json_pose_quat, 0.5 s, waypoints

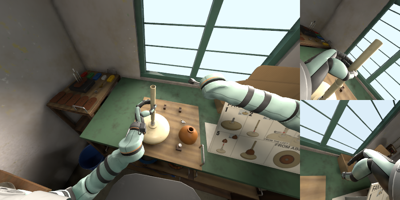R 558 -209 263, 35 -3 -94, 71 -65 28, 15, tips 13 20 104, 13 58 105, 5 36 63. L 429 56 265, 75 -66 -2, -66 -75 0, 17, tips 13 -24 104, 18 -54 105, 3 -54 105. Base. Camera 114 13 639, 67 11 -74, 16 -99 -1
{"right": {"position": [0.558, -0.209, 0.263], "rotation": [0.086, 0.896, 0.408, 0.154], "gripper": 0.015, "thumb": [0.013, 0.020, 0.104], "index": [0.013, 0.058, 0.105], "middle": [0.005, 0.036, 0.063]}, "left": {"position": [0.429, 0.056, 0.265], "rotation": [0.246, 0.669, -0.253, 0.654], "gripper": 0.017, "thumb": [0.013, -0.024, 0.104], "index": [0.018, -0.054, 0.105], "middle": [0.003, -0.054, 0.105]}, "base": [0.000, 0.000, 0.000]}

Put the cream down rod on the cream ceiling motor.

{"right": {"gripper": 0.014, "middle": [0.005, 0.036, 0.062]}, "left": {"position": [0.429, 0.057, 0.251], "rotation": [0.240, 0.672, -0.247, 0.655], "gripper": 0.002, "thumb": [0.014, -0.035, 0.101], "index": [0.018, -0.047, 0.103], "middle": [0.003, -0.050, 0.104]}}
